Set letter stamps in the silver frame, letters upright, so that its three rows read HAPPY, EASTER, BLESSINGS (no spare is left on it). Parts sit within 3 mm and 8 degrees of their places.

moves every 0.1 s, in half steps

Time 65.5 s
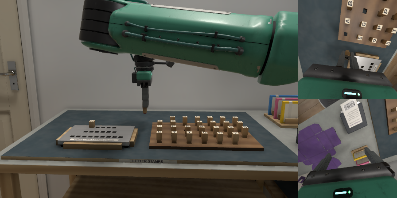C513 R656522444500600499405500531110e730479388 L494556466501600500494500400016e481490374

L403496468e494478472
L405496468e496480479
L404500469
L403502471
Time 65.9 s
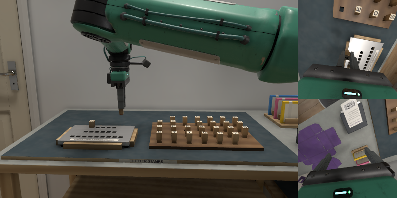C513 R656522444500600499405500531110e730479388 L473555460501600500494500400016e480484368

L409510473
L422522476
L447530480
L476530488
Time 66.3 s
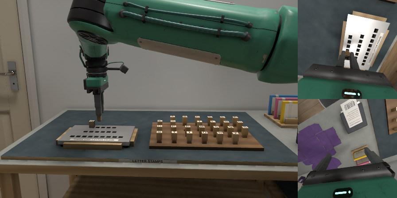C513 R656522444500600499405500531110e730479388 L456560455501600500494500400016e479485367

L494520495
hold
hold
hold
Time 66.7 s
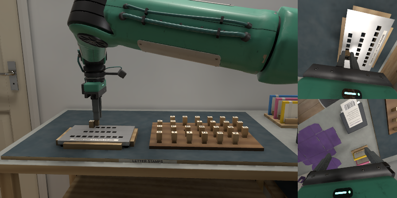C513 R656522444500600499405500531110e730479388 L455563455500600500494500400016e479487367

L503504497
L503512497
L503522497
L503524497
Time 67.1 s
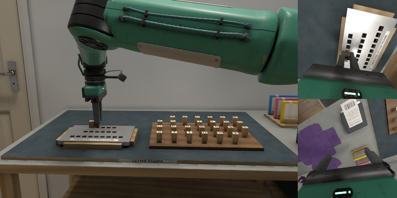C513 R656522444500600499405500531110e730479388 L455567455500600500494500400016e479488367

L503522497
L501516496
L501508496
hold
hold
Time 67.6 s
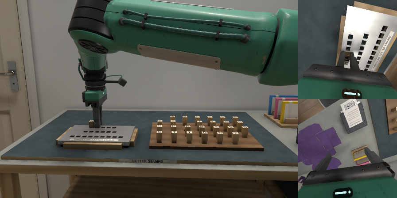C513 R656522444500600499405500531110e730479388 L455570455500600500494500400016e479489368

L503498497500500500513
hold
hold
hold
